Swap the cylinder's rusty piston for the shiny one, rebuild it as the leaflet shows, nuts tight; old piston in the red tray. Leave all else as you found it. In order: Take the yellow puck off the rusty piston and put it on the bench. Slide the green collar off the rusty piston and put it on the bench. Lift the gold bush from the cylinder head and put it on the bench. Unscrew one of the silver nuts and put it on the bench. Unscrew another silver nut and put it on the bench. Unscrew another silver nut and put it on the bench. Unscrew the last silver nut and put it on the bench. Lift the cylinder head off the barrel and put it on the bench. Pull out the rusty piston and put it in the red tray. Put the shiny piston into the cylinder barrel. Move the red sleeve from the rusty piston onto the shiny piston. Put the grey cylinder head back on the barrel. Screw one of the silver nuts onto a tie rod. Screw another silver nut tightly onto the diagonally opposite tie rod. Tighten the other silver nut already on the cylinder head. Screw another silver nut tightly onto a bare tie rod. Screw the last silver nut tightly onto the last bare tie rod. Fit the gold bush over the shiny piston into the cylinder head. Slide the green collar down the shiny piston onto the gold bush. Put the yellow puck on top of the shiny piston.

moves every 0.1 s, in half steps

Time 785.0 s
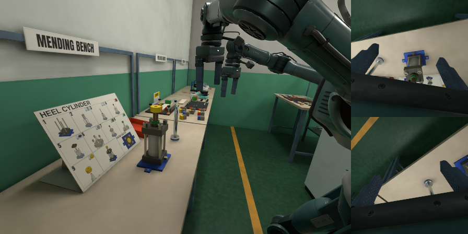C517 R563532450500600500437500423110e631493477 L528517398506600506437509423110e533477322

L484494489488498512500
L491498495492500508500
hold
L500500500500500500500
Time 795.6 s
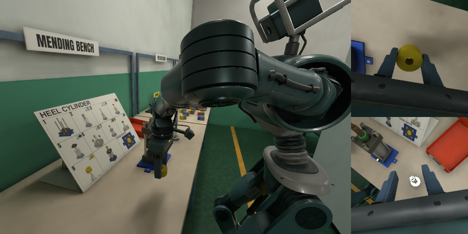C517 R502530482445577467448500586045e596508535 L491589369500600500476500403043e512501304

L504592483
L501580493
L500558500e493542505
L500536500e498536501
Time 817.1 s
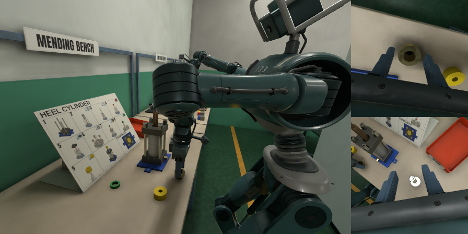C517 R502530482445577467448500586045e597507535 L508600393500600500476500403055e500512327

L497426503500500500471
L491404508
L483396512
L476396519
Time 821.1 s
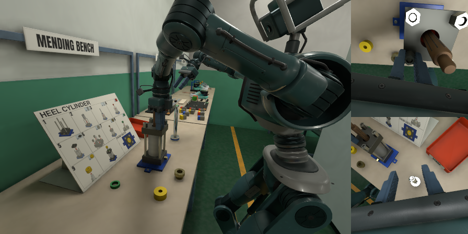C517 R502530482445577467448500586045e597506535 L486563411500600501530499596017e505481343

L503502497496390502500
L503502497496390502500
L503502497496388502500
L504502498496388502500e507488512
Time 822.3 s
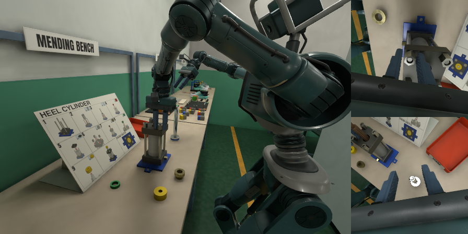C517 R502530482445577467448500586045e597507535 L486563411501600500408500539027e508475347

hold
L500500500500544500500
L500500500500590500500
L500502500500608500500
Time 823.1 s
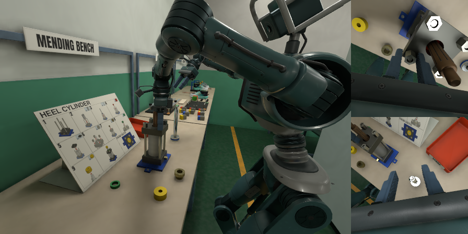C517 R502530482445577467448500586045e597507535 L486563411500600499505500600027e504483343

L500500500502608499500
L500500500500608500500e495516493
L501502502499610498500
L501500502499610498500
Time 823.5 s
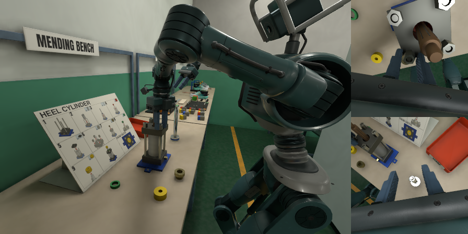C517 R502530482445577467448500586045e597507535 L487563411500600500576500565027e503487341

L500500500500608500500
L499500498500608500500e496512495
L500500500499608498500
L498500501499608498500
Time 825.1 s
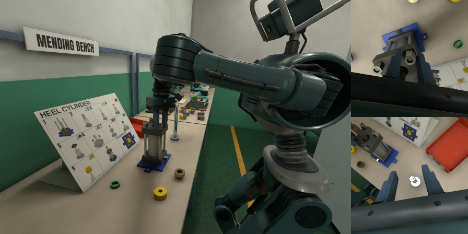C517 R502530482445577467448500586045e597507535 L486563411500600500423500436027e500499338

hold
L500500500
L500500500500500500473
hold
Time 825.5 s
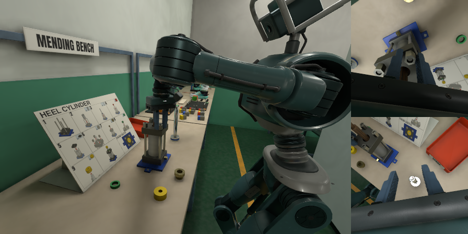C517 R502530482445577467448500586045e597507535 L486563411500600500420500440025e500500338

hold
hold
hold
hold
L501500502500456500500
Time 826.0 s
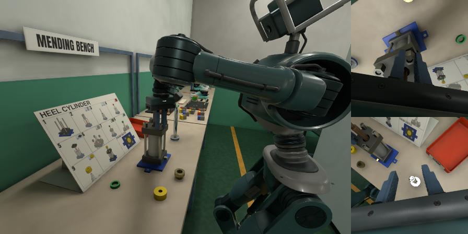C517 R502530482445577467448500586045e597507535 L486563411500600500422500437017e500500337

L501500502500410500500e502484505
L501500502500392500500
L500500500501392502500
L500500500501392502500
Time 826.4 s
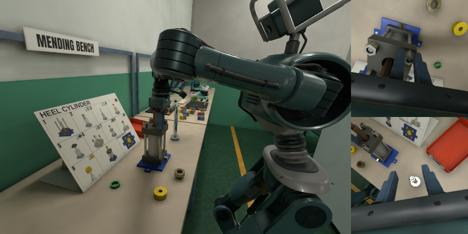C517 R502530482445577467448500586045e597507535 L486563411500600500490500401017e500497338

L500500500501392502500
L500500500499392503500e503484503
L500500500499392503500
L500500500499392503500
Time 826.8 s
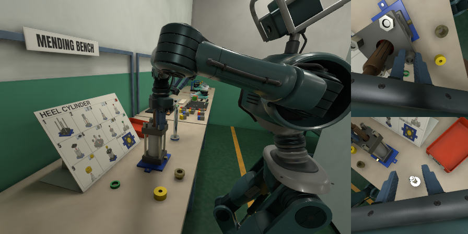C517 R502530482445577467448500586045e597507535 L486563411501600501565500424017e501495338

L500502500499392503500
L500502500499392503500e505480507
L502502499499390503500
L502502499497392503500
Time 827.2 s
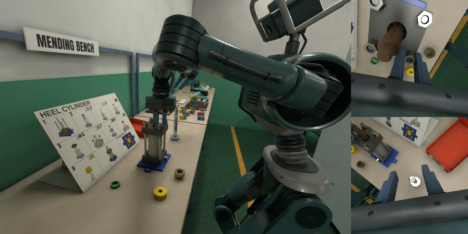C517 R502530482445577467448500586045e597507535 L486562411500600501600500494017e501491339

L502502499496394502500
L502502499498392501500e505480511
L502502499498392501500
L502502499498392501500
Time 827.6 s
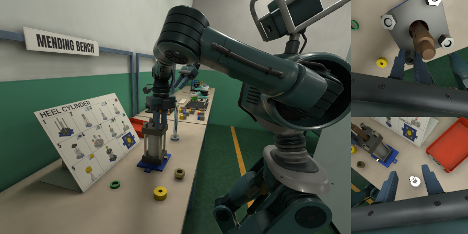C517 R502530482445577467448500586045e597507535 L486562411500600501574499567017e502488340

L502502499498392501500
L502502499498390501500
L502502499498392501500e508476514
L502502499498392501500
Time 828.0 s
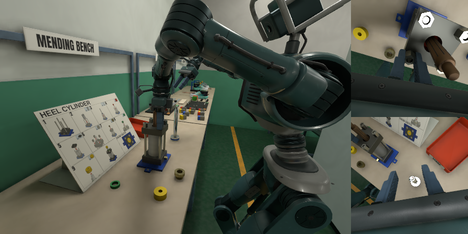C517 R502530482445577467448500586045e597507535 L486562411500600501502499600017e504484342

L502502499498392501500
L501502497498392501500
L501502497498392501500
L502502499497392499500e512474519
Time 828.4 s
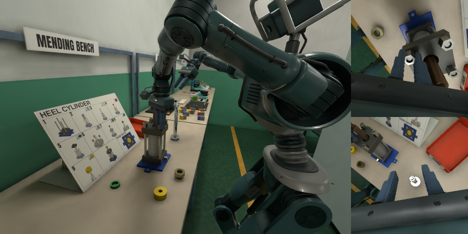C517 R502530482445577467448500586045e597507535 L486562411500600501430499571017e505479344

L502504499498398501500
L501504497498436501500
L501502497497476499510
hold
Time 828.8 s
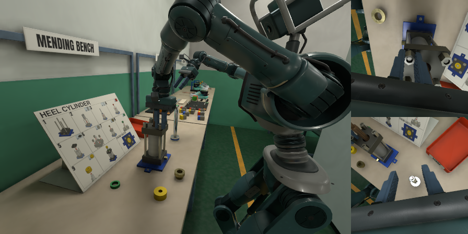C517 R502530482445577467448500586045e597507535 L486562411500600500408500538022e507476346

hold
L500498500
hold
hold
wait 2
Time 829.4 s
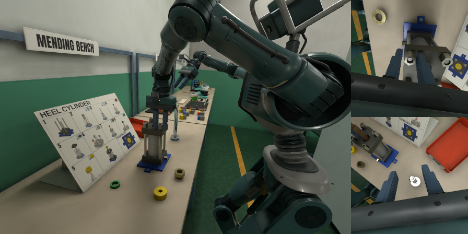C517 R502530482445577467448500586045e597507535 L486562411500600500408500539027e507476346

hold
L500500500500546500500
L500500500500590500500
L500502500501606497500
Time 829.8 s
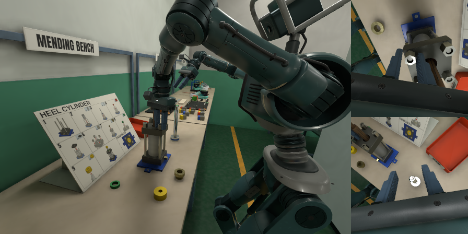C517 R502530482445577467448500586045e597507535 L486562411500600500432500573027e506478345

L500500500501608497500
L500500500500608500500
L501500502500608500500
L501500502500608500500e493516494
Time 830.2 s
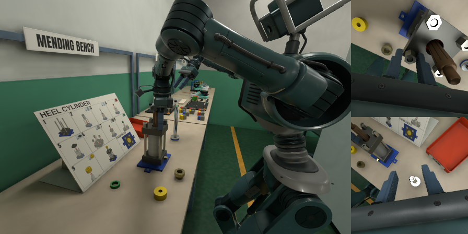C517 R502530482445577467448500586045e597507535 L487562411500600500506500600027e504483342

L498500501500608500500
L500500500499608498500
L500502500499610498500
L500500500502608499500
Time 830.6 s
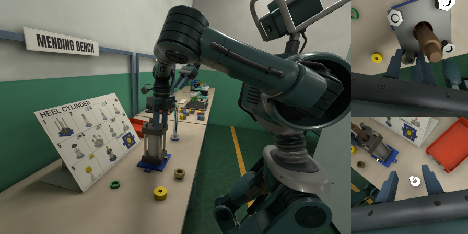C517 R502530482445577467448500586045e597507535 L486562411500600500576500565027e502488341

L500500500502608499500e497514493
L500500500499608498500
L501500502499608498500
L500500500500608500500
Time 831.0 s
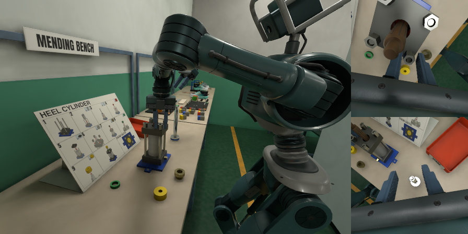C517 R502530482445577467448500586045e597507535 L486562411500600500600500491027e501491340

L500500500500608500500
L500500500500610500500e497512497
L500500500499608498500
L500500500499608498500
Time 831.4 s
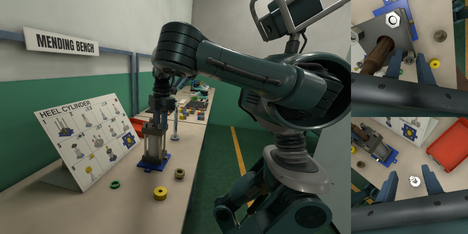C517 R502530482445577467448500586045e597507535 L486562411500600500562500421027e501494339

L500500500499608498500
L500500500499608498500e498508501
L500500500500608500500
L500500500502608499500
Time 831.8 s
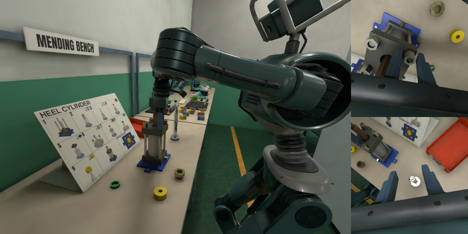C517 R502530482445577467448500586045e597507535 L486562411500600500486500401027e500497338

L500500500499608498500
L500500500499608498500
L501500502500600500500e499506498
L500500500500564500500
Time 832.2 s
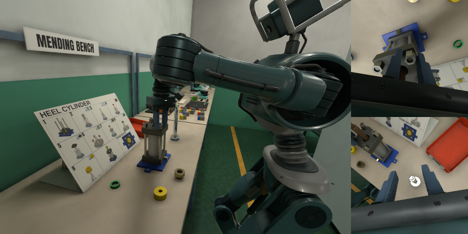C517 R502530482445577467448500586045e597507535 L486562411500600500423500436027e500499337

L500500500500524500500
hold
L500502500500500500473
hold
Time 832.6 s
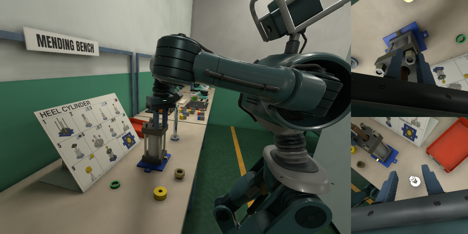C517 R502530482445577467448500586045e597507535 L486562411500600500420500440025e500499338

L500500500
hold
hold
hold
L501500502500454500500
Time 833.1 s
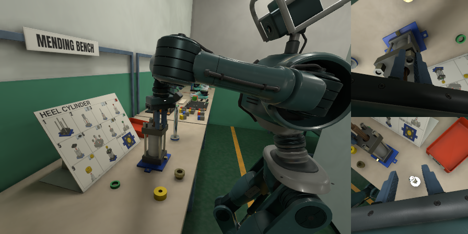C517 R502530482445577467448500586045e597507535 L486562411500600500422500437017e500499338

L501500502500410500500
L501500502500394500500e503486501
L500500500501392502500
L500500500501390502500
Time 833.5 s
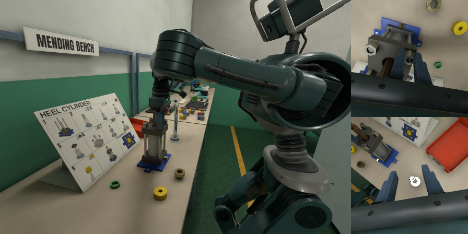C517 R502530482445577467448500586045e597507535 L486562411500600500490500401017e500497338

L500500500501390502500
L500500500501392502500e503484503
L500500500499392503500
L500500500499392503500
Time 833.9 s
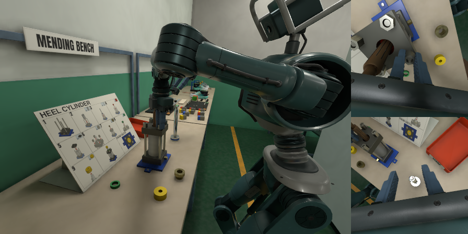C517 R502530482445577467448500586045e597507535 L486562411501600501565500424017e501495338

L500500500499392503500
L500500500499392503500e503484507
L502500499499392503500
L502500499499392503500
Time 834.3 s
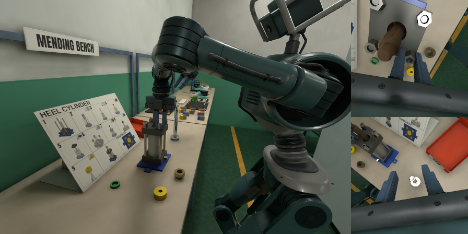C517 R502530482445577467448500586045e597507535 L486562411500600501600500494017e501492339

L502500499496392502500e506478508
L502502499496392502500
L502502499498392501500
L502502499498392501500
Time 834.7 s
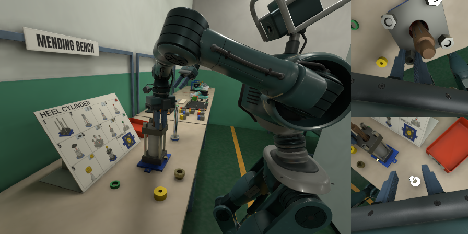C517 R502530482445577467448500586045e597507535 L486562411500600501573499568017e502488340

L502502499498392501500e507476512
L502502499498392501500
L502502499498392501500
L502502499498392501500
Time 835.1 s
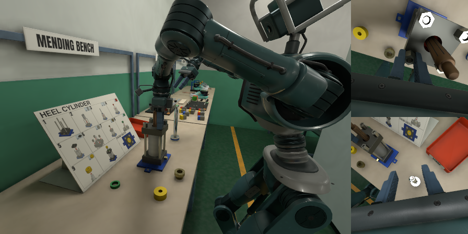C517 R502530482445577467448500586045e597507535 L486562411500600501502499600017e504484342

L502502499498392501500
L501502497497392499500e509476516
L501502497497392499500
L501502497498392501500
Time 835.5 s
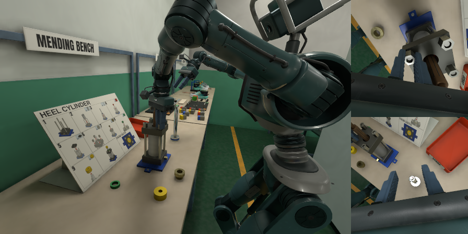C517 R502530482445577467448500586045e597506535 L486562411500600501429499571017e506479344

L501502497498398501500
L501502497497436499500
L501502497497478499510
hold
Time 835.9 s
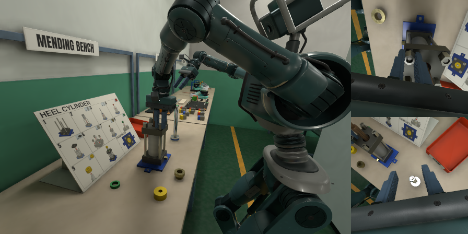C517 R502530482445577467448500586045e597507535 L486562411500600500408500539022e507476346

L502500499
L501498502500500500500
hold
hold
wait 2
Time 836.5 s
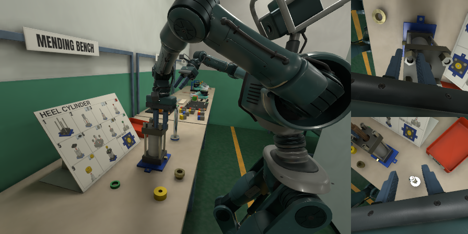C517 R502530482445577467448500586045e597507535 L487562411500600500408500539027e507476346

L500500500500544500500
L500500500500590500500
L499500498499608498500
L498500501499608498500
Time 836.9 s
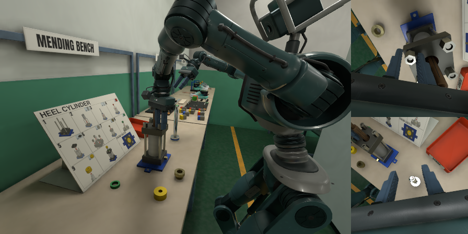C517 R502530482445577467448500586045e597507535 L487562411500600500440500580027e505480344

L498500501500608500500
L500500500500608500500e494516492
L500500500500608500500
L500500500499608498500
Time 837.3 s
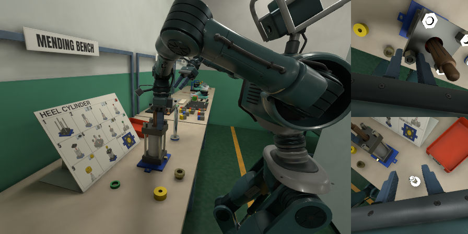C517 R502530482445577467448500586045e597507535 L486562411500600500515501599027e503484342

L501500502499608498500
L500500500500608500500
L500500500502608499500e496514491
L500500500501608497500
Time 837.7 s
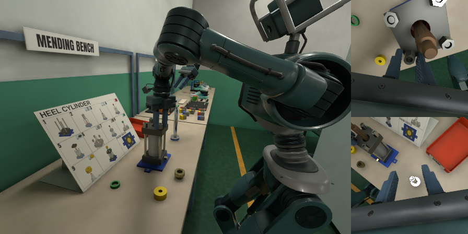C517 R502530482445577467448500586045e597507535 L486562411499600500582500557027e502488340

L500500500499608498500
L500500500500608500500
L501500502500610500500
L500502500499608498500e497512499
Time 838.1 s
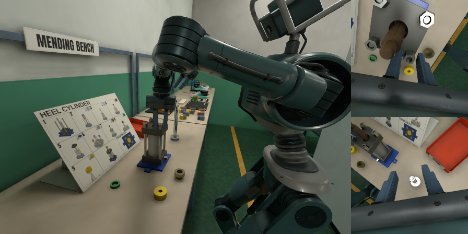C517 R502530482445577467448500586045e597507535 L486562411499600500598501480027e501492339

L500500500499608498500
L500500500500608500500
L500500500500608500500
L500500500499608498500
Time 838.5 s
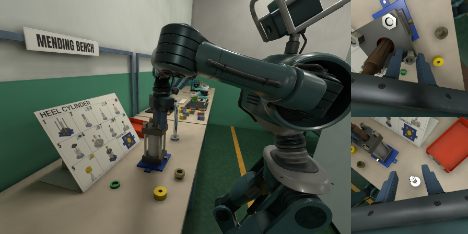C517 R502530482445577467448500586045e597507535 L486562411499600500562501422027e500495338

L501500502499608498500e498506501
L500500500500608500500
L500500500500608500500
L500500500499608498500
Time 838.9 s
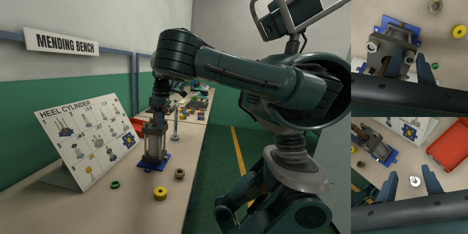C517 R502530482445577467448500586045e597507535 L486562411500600500477500403027e500497338

L500500500499610498500
L500500500500600500500
L500500500500564500500
hold
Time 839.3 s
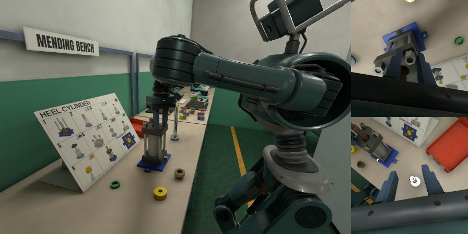C517 R502530482445577467448500586045e597507535 L486562411500600500421500439027e500500337

L500500500500504500500
L500500500500500500473
L500500500
hold
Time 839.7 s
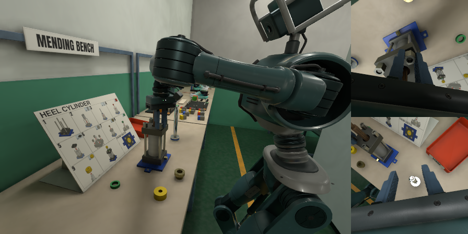C517 R502530482445577467448500586045e597507535 L486562411500600500420500440018e500500337

hold
hold
hold
L501500502500454500500e502488504
L501500502500408500500
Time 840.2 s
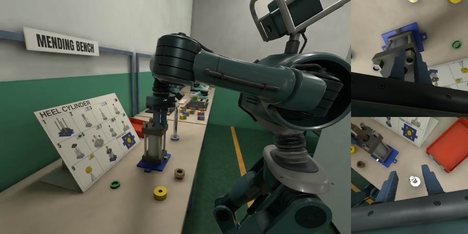C517 R502530482445577467448500586045e597507535 L486562411500600500436500423017e500499338

L501500502500392500500
L500500500500390500500
L500500500501388502500e503486501
L500500500501388502500
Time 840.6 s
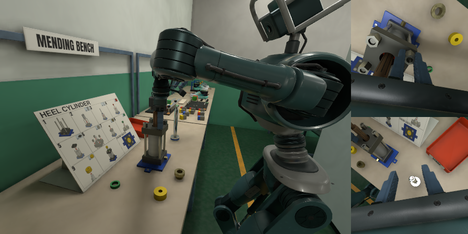C517 R502530482445577467448500586045e597507535 L486562411500600500513500401017e500497338

L500502500501388502500
L500502500499390503500e503484503
L500502500499390503500
L500502500499388503500
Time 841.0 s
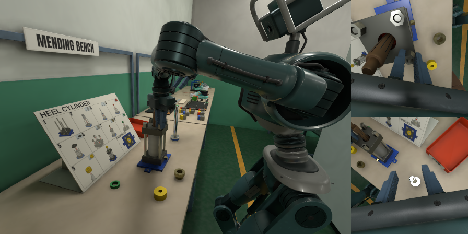C517 R502530482445577467448500586045e597507535 L486562411501600501582500442017e501494338

L500502500499388503500
L502502499499390503500e505480507
L502502499499390503500
L502502499498390501500
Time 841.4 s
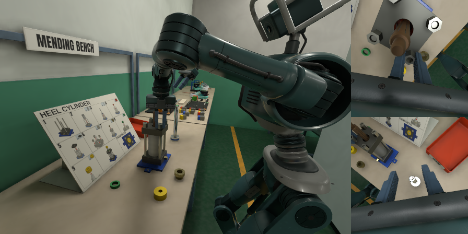C517 R502530482445577467448500586045e597507535 L486562411500600501598500520017e501491339

L502502499498388501500
L502502499498388501500e507478510
L502502499496388502500
L502502499496388502500
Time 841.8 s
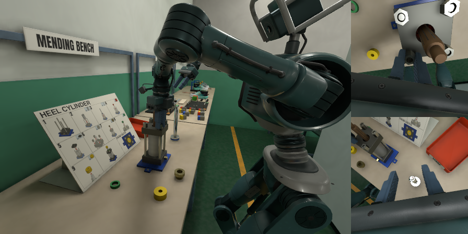C517 R502530482445577467448500586045e597507535 L486562411500600501551499586017e503487340

L502502499498390501500
L502502499498390501500
L502502499498388501500e508476514
L502504499498388501500
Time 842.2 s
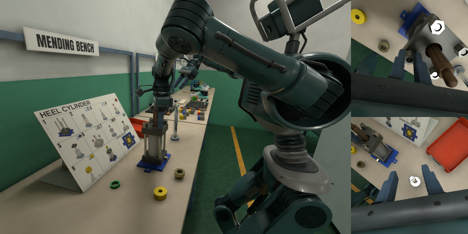C517 R502530482445577467448500586045e597507535 L486562411500600501471499596017e504483342

L502504499498390501500
L501502497498398501500
L501500497498436501500
L502496499497476499500
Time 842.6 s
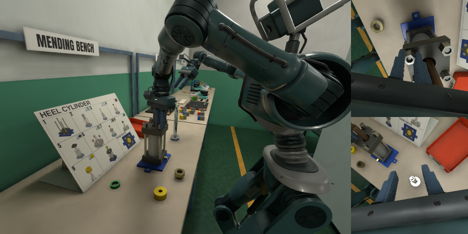C517 R502530482445577467448500586045e597507535 L486562411500600501424500564017e506479344

hold
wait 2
L502498499
L501500497498494501500
L501502497498458501500
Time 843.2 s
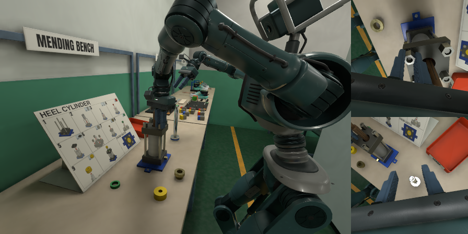C517 R502530482445577467448500586045e597507535 L486562411500600501421500562017e506479344

L501502497498428501500e511480515
L501502497498444501500
L501502497497478499510
hold
